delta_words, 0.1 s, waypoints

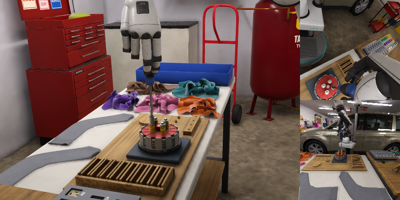R -11 197 985, -5 94 33, 9 33 -94, 44, tips 21 34 177, 34 99 178, 9 100 178, -14 57 94, -30 55 84. Base. Camera 506, -1 30 95, 100 4 0

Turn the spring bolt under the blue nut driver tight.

R down 2 near 1 tipright 1 open 1t499500500m500500500r500500498l500501500 B500501500
